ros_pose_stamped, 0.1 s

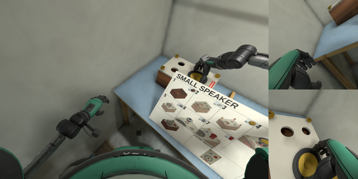R 509 -372 158, 1 -1 -100, 100 -8 1, 83, tips 15 -1 125, 21 95 126, 4 99 125, -12 95 121, -27 95 107. L 369 166 37, 39 -15 -91, -84 35 -41, 46, tips 15 -17 124, 21 -77 125, 4 -77 125, -13 -77 121, -27 -79 109. Base. Head 0 50. Camera 108 -10 569, 59 1 -81, 0 -100 -1
right_pose: {position: {x: 0.5088, y: -0.3722, z: 0.1583}, orientation: {x: 0.734, y: 0.679, z: 0.000, w: 0.006}}
right_gripper: {position: 0.0827}
right_thumb: {thumb_x: 0.0148, thumb_y: -0.0008, thumb_z: 0.1246}
right_index: {index_x: 0.0210, index_y: 0.0947, index_z: 0.1255}
right_middle: {middle_x: 0.0040, middle_y: 0.0992, middle_z: 0.1252}
right_ring: {ring_x: -0.0124, ring_y: 0.0955, ring_z: 0.1215}
right_little: {little_x: -0.0272, little_y: 0.0946, little_z: 0.1071}
left_pose: {position: {x: 0.3693, y: 0.1659, z: 0.0371}, orientation: {x: -0.545, y: 0.811, z: -0.173, w: 0.121}}
left_gripper: {position: 0.0455}
left_thumb: {thumb_x: 0.0152, thumb_y: -0.0168, thumb_z: 0.1242}
left_index: {index_x: 0.0211, index_y: -0.0773, index_z: 0.1249}
left_middle: {middle_x: 0.0039, middle_y: -0.0772, middle_z: 0.1255}
left_ring: {ring_x: -0.0126, ring_y: -0.0772, ring_z: 0.1215}
left_little: {little_x: -0.0273, little_y: -0.0793, little_z: 0.1094}
base: {forward: 0.0000, left: 0.0000, turn_left: 0.000}
head: {pan: -0.002, tilt: 0.872}

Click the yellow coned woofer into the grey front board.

right_pose: {position: {x: 0.5079, y: -0.3726, z: 0.1566}, orientation: {x: 0.734, y: 0.680, z: 0.000, w: 0.006}}
right_gripper: {position: 0.0755}
right_thumb: {thumb_x: 0.0153, thumb_y: 0.0082, thumb_z: 0.1251}
right_index: {index_x: 0.0210, index_y: 0.0902, index_z: 0.1260}
right_middle: {middle_x: 0.0040, middle_y: 0.0966, middle_z: 0.1257}
right_little: {little_x: -0.0275, little_y: 0.0962, little_z: 0.1059}
left_gripper: {position: 0.0458}
left_thumb: {thumb_x: 0.0152, thumb_y: -0.0166, thumb_z: 0.1242}
left_index: {index_x: 0.0212, index_y: -0.0780, index_z: 0.1257}
left_middle: {middle_x: 0.0044, middle_y: -0.0776, middle_z: 0.1254}
left_ring: {ring_x: -0.0126, ring_y: -0.0773, ring_z: 0.1214}
left_little: {little_x: -0.0278, little_y: -0.0790, little_z: 0.1090}
